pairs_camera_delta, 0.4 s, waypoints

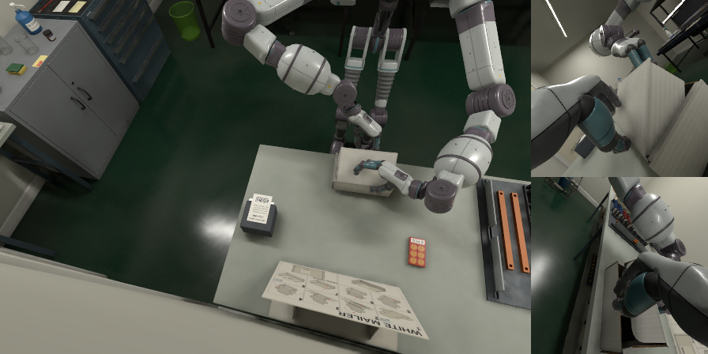R 394 -118 1148, 2 68 73, 82 41 -40, 11, tips 21 43 153, 30 73 154, 5 74 155. L 385 7 1077, -47 21 86, 63 76 16, 72, tips 19 -11 152, 29 -104 154, 6 -103 154. Base. Camera 1094, -12 -46 -88

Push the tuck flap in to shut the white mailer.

R: position x=-1 y=+3 z=+0 rotation rx=+0.2 ry=+0.3 rz=+0.0 grip=+1 thumb thumb_x=+0 thumb_y=+0 thumb_z=+1 index index_x=+0 index_y=+0 index_z=+0 middle middle_x=-1 middle_y=+1 middle_z=+1 | L: position x=+1 y=-1 z=+12 rotation rx=-6.2 ry=+7.5 rz=+1.6 grip=-3 thumb thumb_x=+3 thumb_y=-1 thumb_z=+0 index index_x=+1 index_y=+3 index_z=+0 middle middle_x=+0 middle_y=+2 middle_z=+0 | base forward=+0 left=+0 turn_left=+0.0
